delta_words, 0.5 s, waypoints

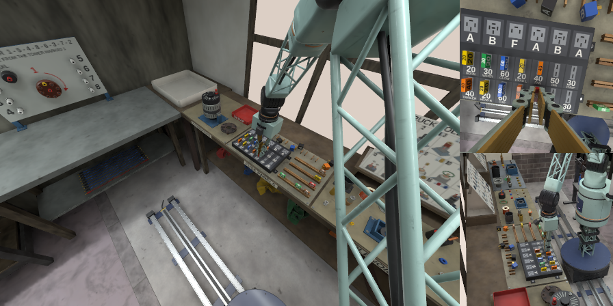R 174 666 605, 0 100 0, 70 0 -72, 7. Base. Camera 711, 0 74 67, 100 0 0

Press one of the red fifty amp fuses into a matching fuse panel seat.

R up 1 open 15 B500500500
